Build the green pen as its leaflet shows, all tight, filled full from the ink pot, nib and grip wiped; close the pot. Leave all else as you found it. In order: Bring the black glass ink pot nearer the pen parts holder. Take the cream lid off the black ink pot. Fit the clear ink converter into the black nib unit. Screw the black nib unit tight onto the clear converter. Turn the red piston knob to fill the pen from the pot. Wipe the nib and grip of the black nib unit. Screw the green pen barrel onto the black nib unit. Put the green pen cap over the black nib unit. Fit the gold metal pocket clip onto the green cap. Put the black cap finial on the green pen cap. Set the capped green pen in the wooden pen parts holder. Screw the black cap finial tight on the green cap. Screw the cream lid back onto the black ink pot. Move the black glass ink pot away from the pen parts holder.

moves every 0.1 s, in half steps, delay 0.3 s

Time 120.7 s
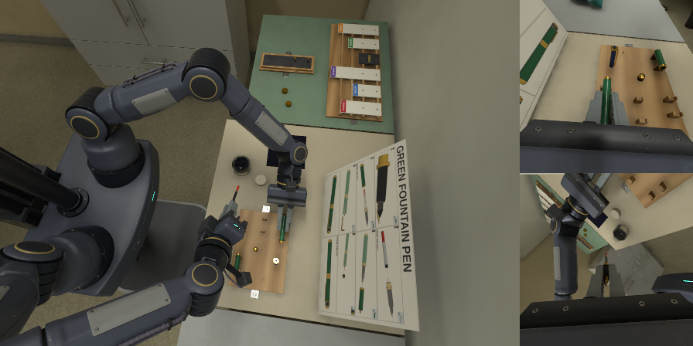C566 R472663305511558581430562465008e406588228 L504712302489557419401500514013e460623368

L446448565466500504500
L443452567466500504500e480496569
L443456567466502504500
L443456569466502504500
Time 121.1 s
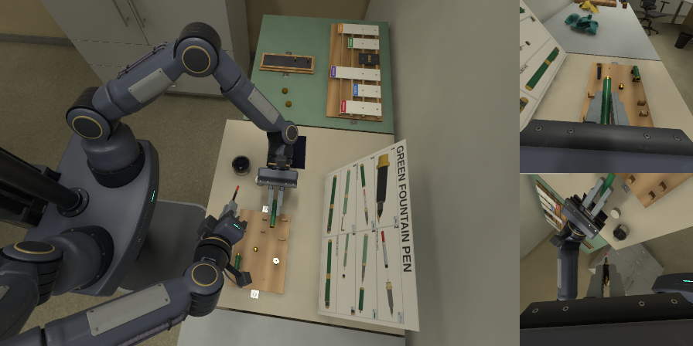C566 R472663305511558581430562465008e406588228 L496700311488540409401500513013e456616380

L443454567466500506500
L446456557468500505500
L451458544472502504500
L465464517483502502500
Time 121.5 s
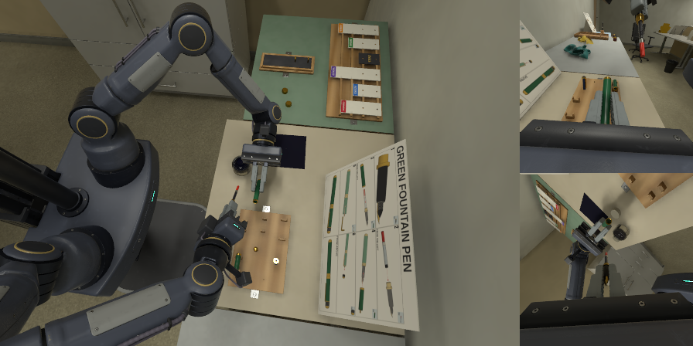C566 R472663305511558581430562465008e406588228 L484690326488517402401501513013e451615395

L482470490491502502500
L491482484
hold
L498498500
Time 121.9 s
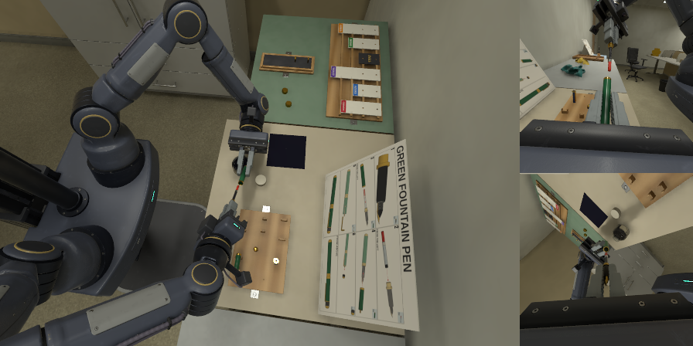C566 R472663305511558581430562465008e406588228 L476683333487501401401500513013e446615403

hold
hold
R497500503
R498502508
R499506514
